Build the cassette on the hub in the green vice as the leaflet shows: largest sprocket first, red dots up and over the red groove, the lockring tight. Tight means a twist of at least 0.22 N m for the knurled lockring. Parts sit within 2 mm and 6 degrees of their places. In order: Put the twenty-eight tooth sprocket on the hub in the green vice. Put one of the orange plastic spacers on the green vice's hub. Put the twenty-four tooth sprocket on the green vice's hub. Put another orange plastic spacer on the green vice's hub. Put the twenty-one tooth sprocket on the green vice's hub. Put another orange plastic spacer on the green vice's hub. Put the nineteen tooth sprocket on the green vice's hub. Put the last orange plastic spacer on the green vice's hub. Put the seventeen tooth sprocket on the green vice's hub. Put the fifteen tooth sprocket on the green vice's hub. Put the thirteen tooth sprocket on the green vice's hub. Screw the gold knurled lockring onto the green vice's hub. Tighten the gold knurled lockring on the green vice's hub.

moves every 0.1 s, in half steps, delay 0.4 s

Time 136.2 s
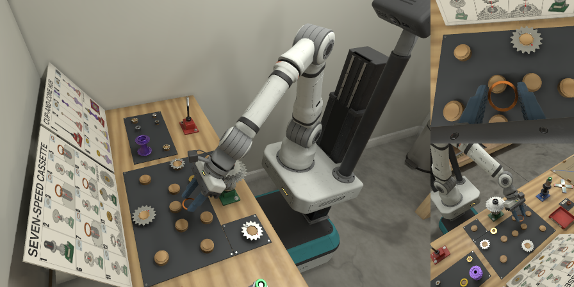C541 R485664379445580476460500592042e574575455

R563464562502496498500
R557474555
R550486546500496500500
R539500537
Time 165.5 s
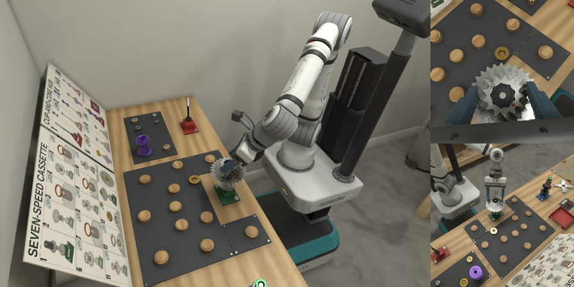C541 R511653406449583521538500592066e588572467

R432554526485502467493
R442562525485500469500
R450566520486500471500
R463564515488502473500
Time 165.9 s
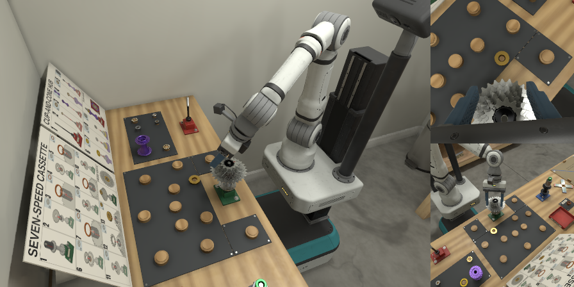C541 R500654410463592516539500592063e582573464

R473560510490502475500
R485550507492500481500
R492540505493500485500
R498528502497500492500
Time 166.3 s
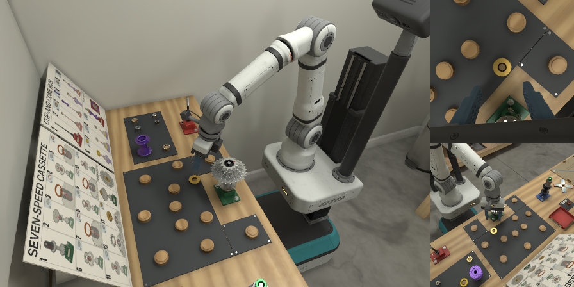C541 R488667415485599506540500592056e568576458

R498518500498502496500
R500510500
hold
hold
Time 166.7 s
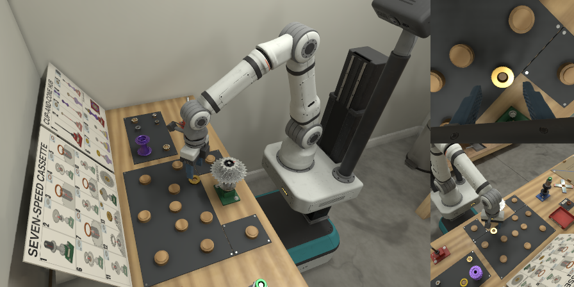C541 R485677417499600500541500591056e560579456

hold
R502516500
R502534500
R502540500
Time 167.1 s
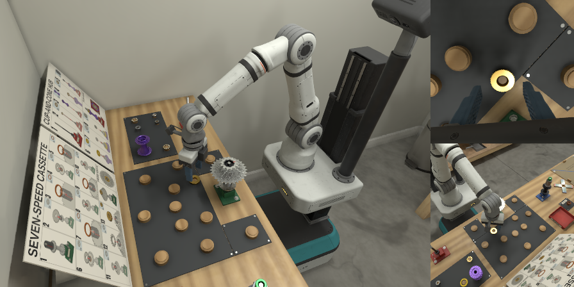C541 R485679417500600500541500591056e559579456

R500532500
R500522500
R500518500
R502512500
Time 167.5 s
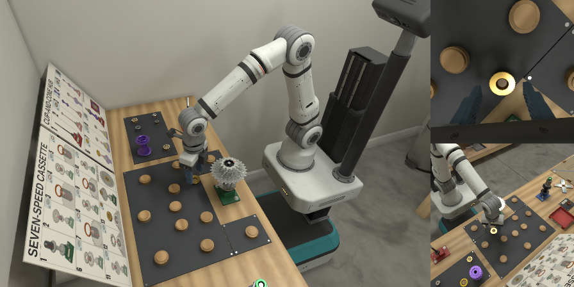C541 R485684417500600500541500591056e557580455

R500506500
R500502500
R500500500500500500473
hold
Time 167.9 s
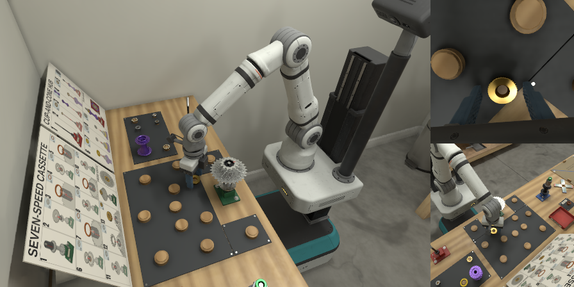C541 R485689417500600500541500591056e555581454

hold
hold
hold
hold
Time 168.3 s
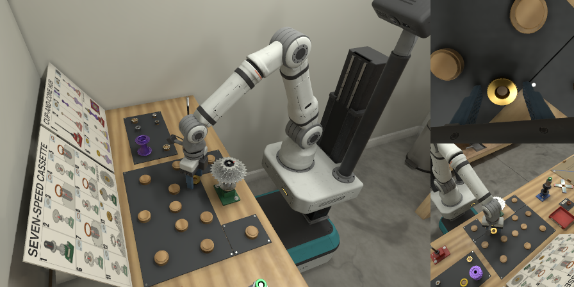C541 R485689417500600500541500591047e555581454

hold
R500492500
R500480500500498500500
R502462500500492500500
R504444500500486500500
R506424497500478500500
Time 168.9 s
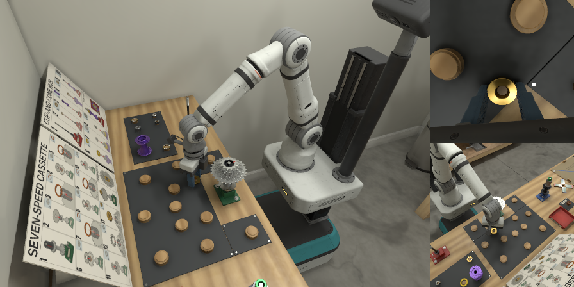C541 R485688417500600500541500591038e555581454

R512410495500470500500
R521404492500464500500
R531404489500464500500
R542410482500464498500
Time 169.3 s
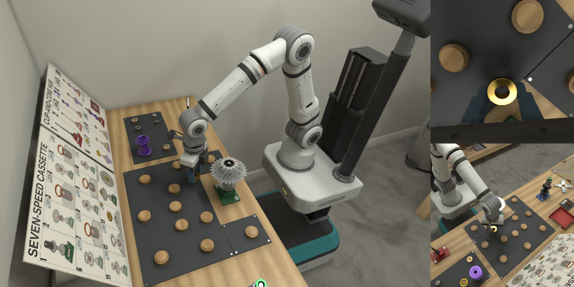C541 R485680417500600500535500594038e560578456

R552418478500464498500
R560432475500464498500
R569448472500466500500
R569470470500470500500
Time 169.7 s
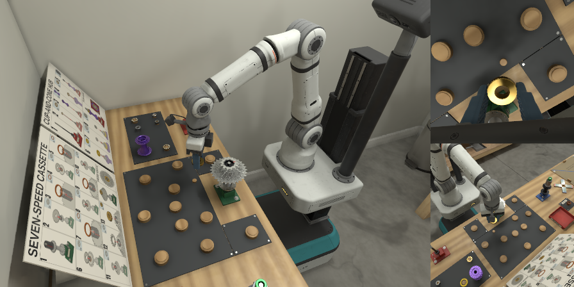C541 R490660414499600500510500599038e570575460

R563490473500474500500
R548512480500478498500
R531522487498484498500
R517524493498490498500
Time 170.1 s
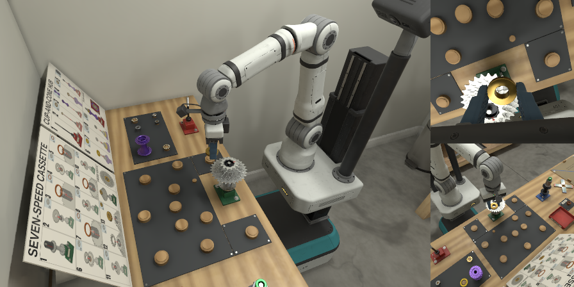C541 R505646408499600500482500598038e579573464

R506518497
R502510498500498500500
hold
hold
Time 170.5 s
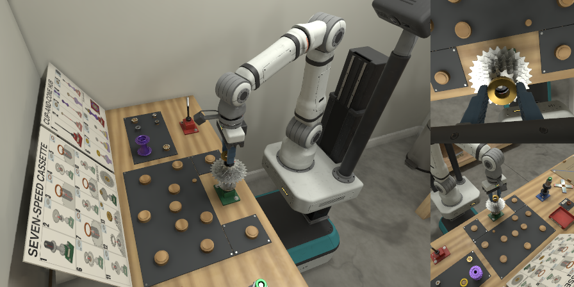C541 R512649405500600500471500596038e582573465

hold
R500502502
R500506502
R500508502
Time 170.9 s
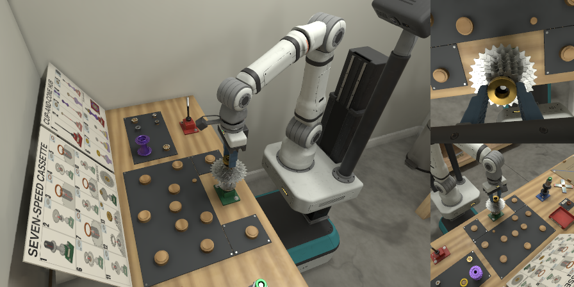C541 R513651404500600500469500595038e582573465

R500508500
R502508500
R502508500
R500506500
hold
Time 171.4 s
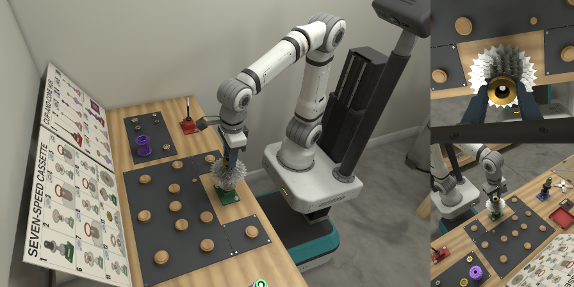C541 R513652405500600500469500595038e582573465

hold
R498504500500512500500
R498504500500526500500
R498504500500550500500
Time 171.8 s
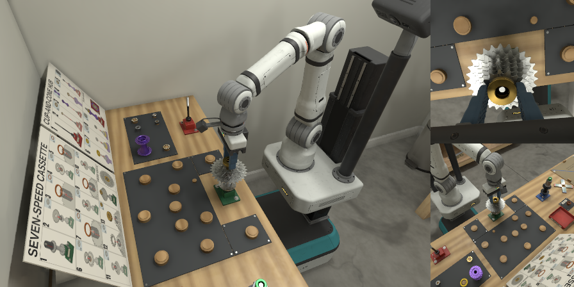C541 R513653405500600500469500595038e581573464

R498504500500572500500
R498504500500592500500
R498504500500608500500
R498504500500614500500
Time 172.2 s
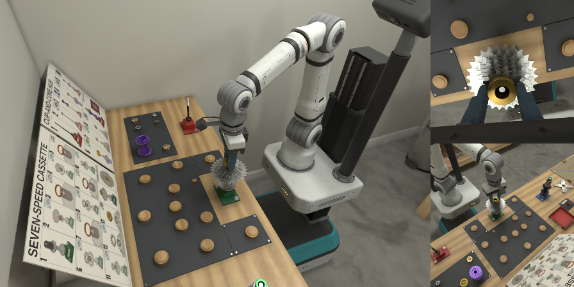C541 R513653405500600500488500599038e581573464

R498502502500616500500
R498502502500616500500
R500502502500616500500
R500502502500616500500
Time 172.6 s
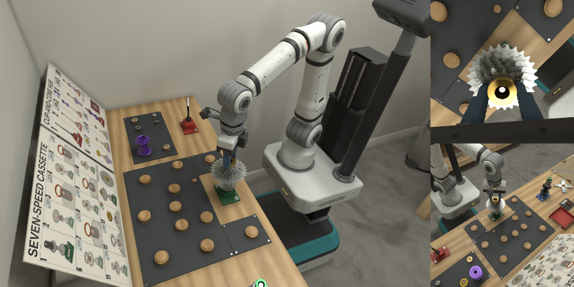C541 R513653405500600500557500582038e581573464

R500502502500616498500
R500502502500616498500
R500502502500616498500
R502502502500616498500
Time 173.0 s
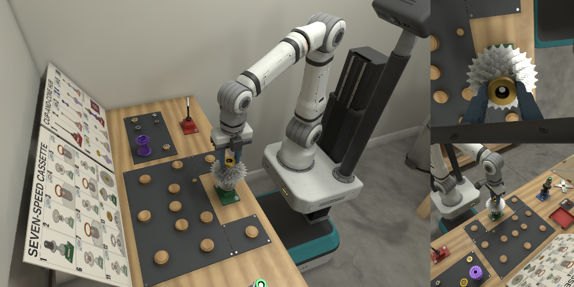C541 R513653405500600500599500514038e582573465

R502502502500616498500
R502502502500616498500
R502502502500616498500
R502502502500616498500
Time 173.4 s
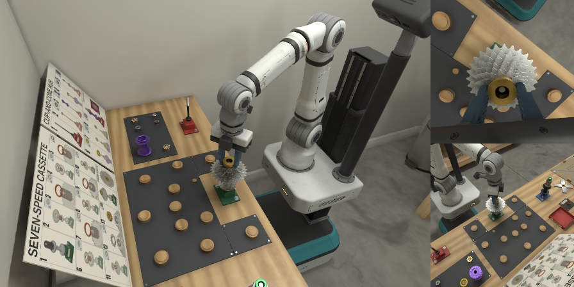C541 R513653405499600500577500436038e581573464

R502502500500616498500
R502502500500616498500
R502502500500616498500
R502502500500616500500
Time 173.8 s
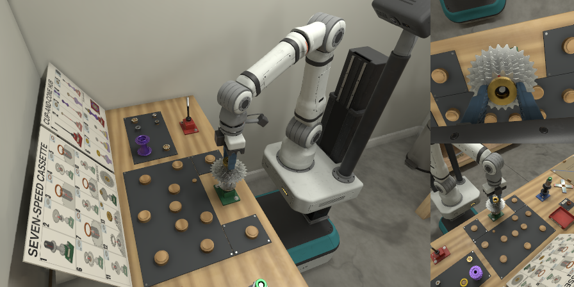C541 R512653405499600500495500400038e581573464

R502502500500616500500
R502502498500616500500
R502502498500616500500
R500502498500616500500
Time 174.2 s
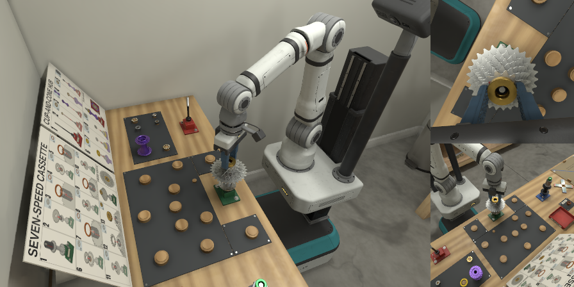C541 R513653405500600500430500429038e581573464

R500502498500614500500
R500502498500604500500
R500502498500586500500
R500502498500552500500
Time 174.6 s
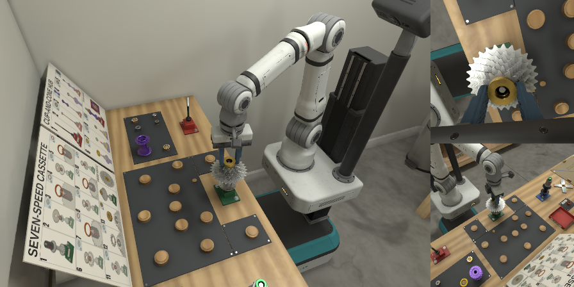C541 R513653405500600500400500504038e581573464

hold
hold
hold
R500500500
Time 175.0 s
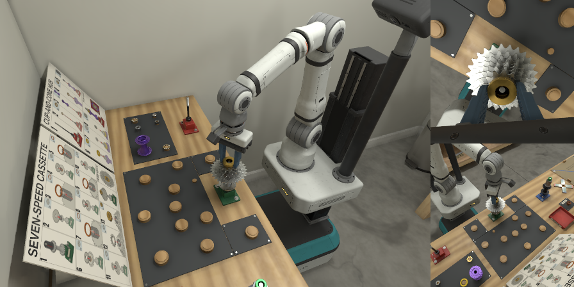C541 R513653405500600500419500559038e581573464

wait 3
R500500500500504500510
R500502498500506500500
R498502498500502500500
R498502500500492500500
R498502500500464500500
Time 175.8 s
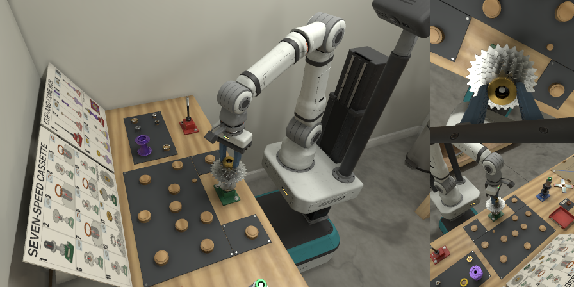C541 R513653405500600500420500560038e581573464

R500502500500436500500
R500502500500410500500
R500502500500396500500
R500502500498388500500
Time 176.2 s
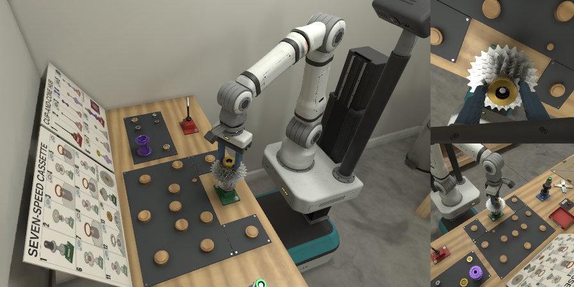C541 R513653405500600500415500553048e581573464

R500502500500388500500
R500502500500388500500
R500502500500386500500
R500502502500386500500
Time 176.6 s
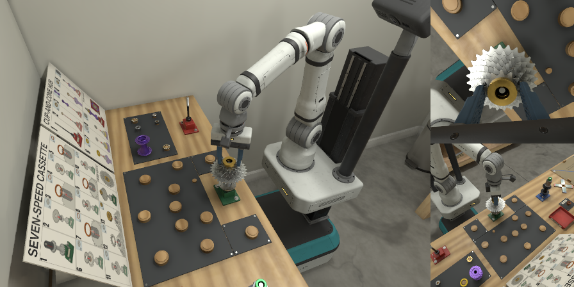C541 R513653405500600500400500495048e581573464

R500502500500388500500
R498502500500388500500
R498502500500386500500
R500502500500386500500
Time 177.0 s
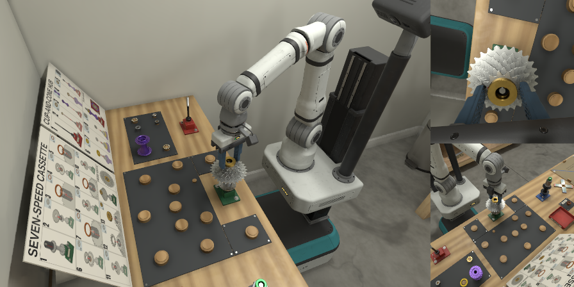C541 R513653405500600500435500424048e581573465

R500502500500388500500
R500502498500388500500
R500502498500386500500
R500502500500386500500
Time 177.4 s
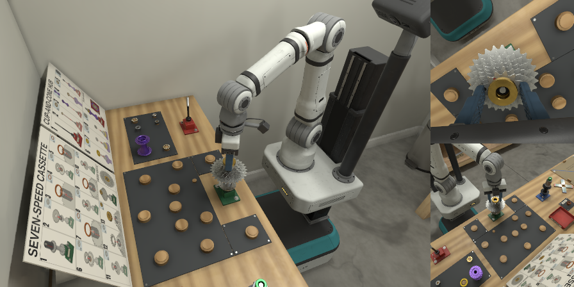C541 R513653405500600500511500401048e581573464

R500502500500388500500
R500502500500388500500
R498502500500388500500
R498502500500388500500
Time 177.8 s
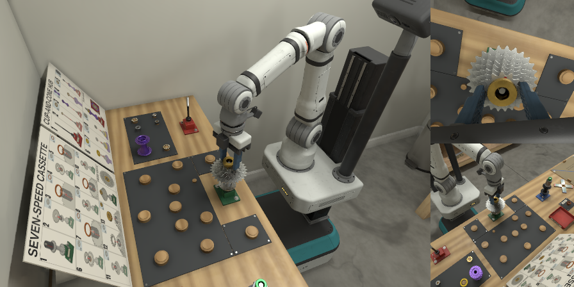C541 R513653405500600500580500440048e581573464

R500502500500386500500
R500502498500386500500
R500502498500386500500
R500502498498388500500
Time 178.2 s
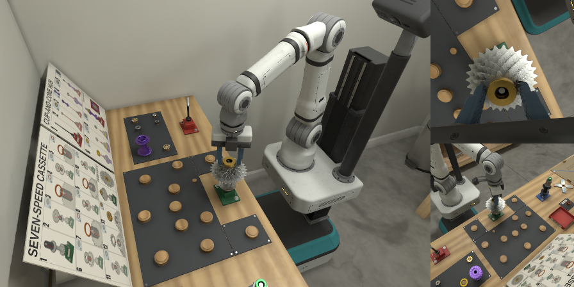C541 R513653405500600500597500526048e581573464

R500502500498388500500
R500502500500388500500
R500502500500388500482
R498502500500400500500
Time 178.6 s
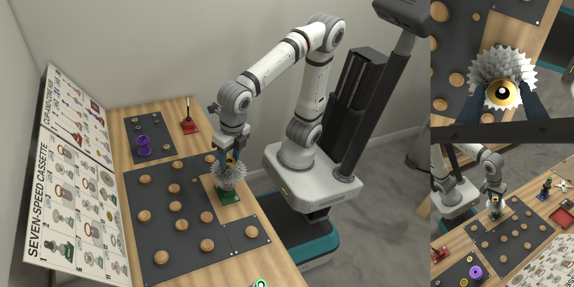C541 R513653405500600500556500583048e581573464

R500502500500418500500
R500502500500456500500
R500502500500494500500
R500502500500534500500
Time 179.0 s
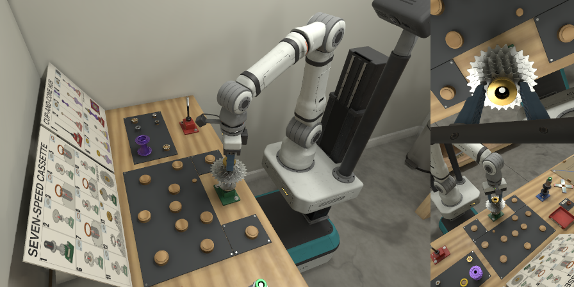C541 R513653405500600500479500598048e581573464

R500502500500566500500
R500502500500592500500
R500502500500606500500
R500502500500612500500
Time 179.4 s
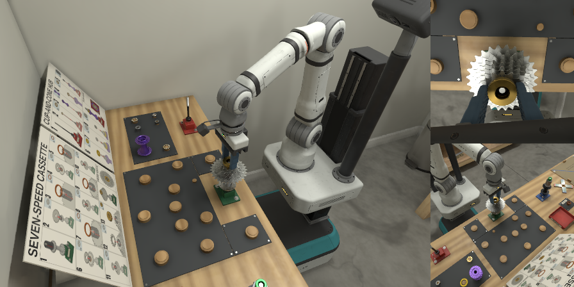C541 R513653405500600500457500590038e581573464

R500502500500616500500
R500502500500616500500
R500502500500616500500
R500502500500614500500
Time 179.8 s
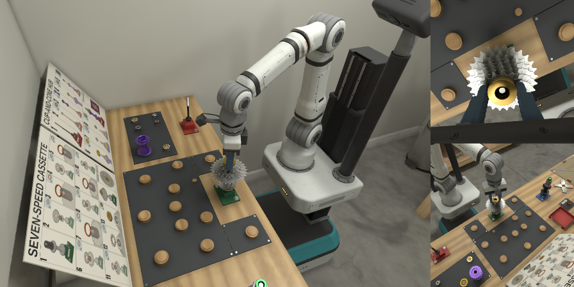C541 R513653405500600500521500598038e581573464

R500502500500616500500
R500502500500614500500
R500502500500614500500
R500502500500614500500
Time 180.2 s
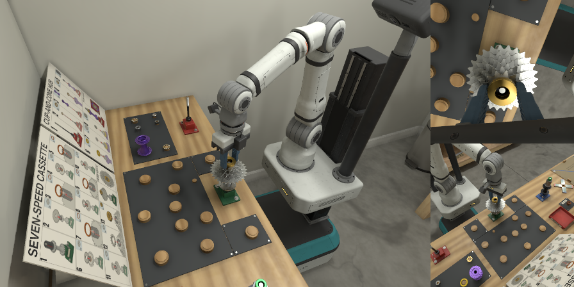C541 R513653405500600500585500552038e581573464

R500502500500614500500
R500502500500614500500
R500502500500614500500
R500502500500616500500
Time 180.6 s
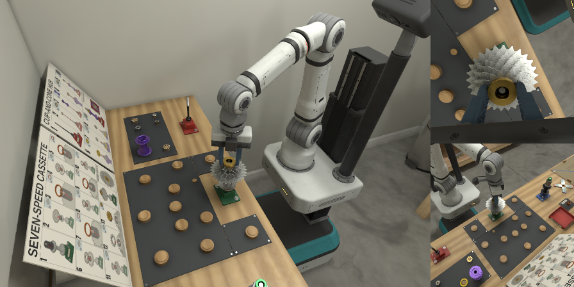C541 R513653405500600500593500464038e581573464

R500502500500614500500
R500502500500614500500
R500502500500614500500
R500502500500614500500
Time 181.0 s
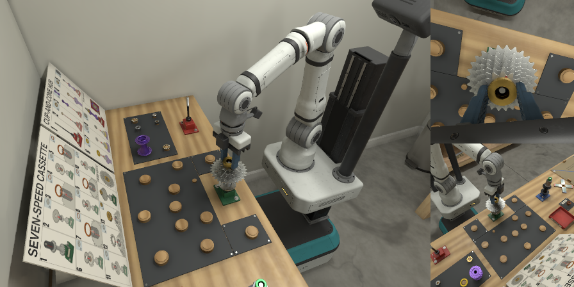C541 R513653405500600500548500412038e581573464

R500502500500614500500
R500502500500614500500
R500502500500614500500
R500502500500614500500
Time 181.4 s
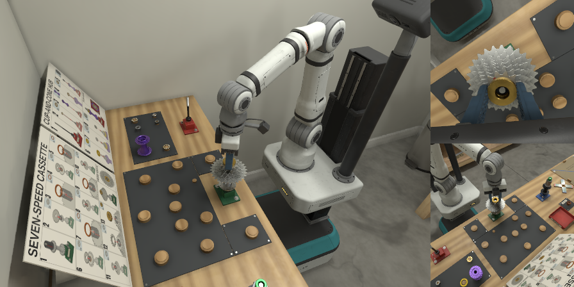C541 R513653405500600500469500405038e581573464

R500502500500614500500
R500502500500614500500
R500502500500610500500
R500502500500600500500
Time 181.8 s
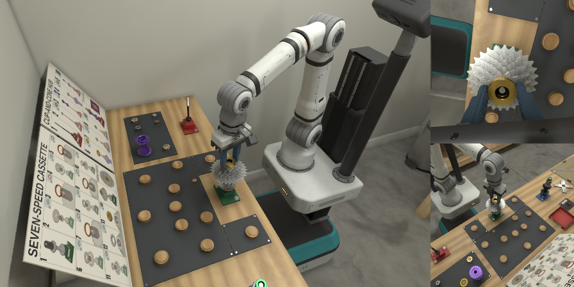C541 R513653405500600500410500457038e581573464

R500502500500584500500
R500502500500550500500
hold
hold
